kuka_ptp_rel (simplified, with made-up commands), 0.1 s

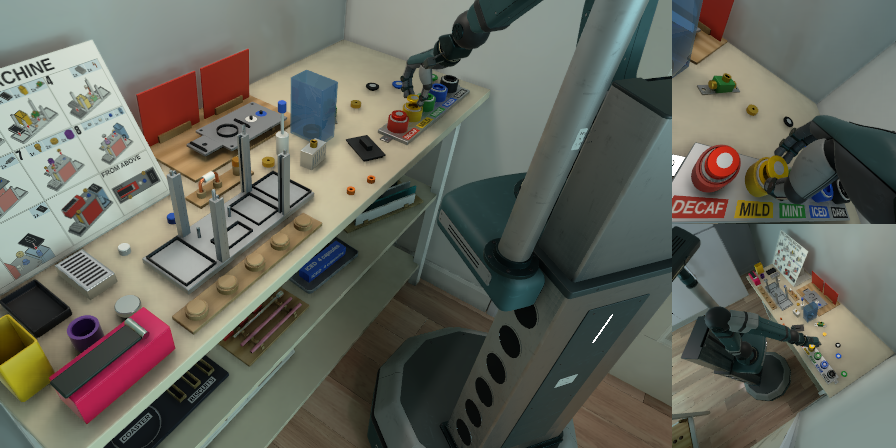R joints -10 1 136 5 0, 483 87 906, 2 0 -100, 99 16 2, 31, tips 15 23 124, 24 68 125, 7 69 125. Torso joints 525. Base. Camera -496 670 1471, 69 -29 -66, -33 -94 7

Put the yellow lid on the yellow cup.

PTP_REL {A1 0.11, A2 0.52, A3 0.08, A4 -0.59, A5 -0.09}
GRIP(15.7)
